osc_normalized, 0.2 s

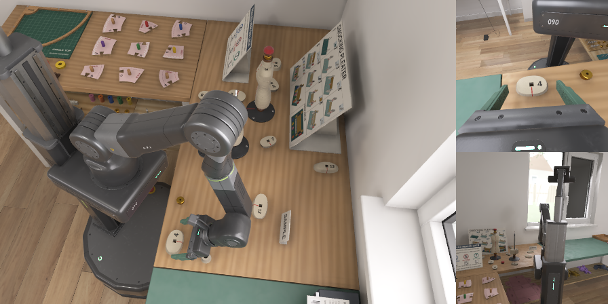R 346 -83 41, -71 -23 -67, -31 95 1, 101. Base. Camera 634 -337 1096, -25 48 -84, 88 47 1

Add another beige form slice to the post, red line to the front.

[-0.018, -0.008, -0.022, 0.000, 0.000, 0.000, -0.84, 0.000, 0.000, 0.000]
